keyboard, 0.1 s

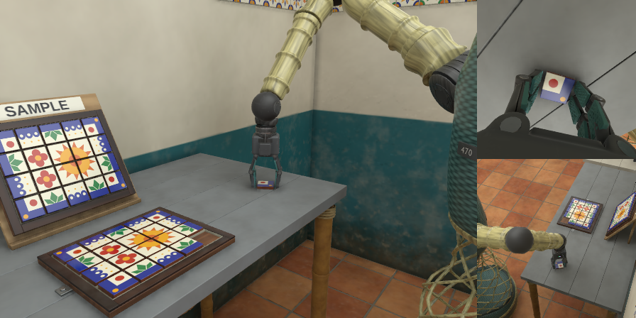R 79 389 1086, 0 100 0, 99 0 -12, 60. Base. Camera 410, 0 28 96, 100 1 0

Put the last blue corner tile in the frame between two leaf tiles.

> x17
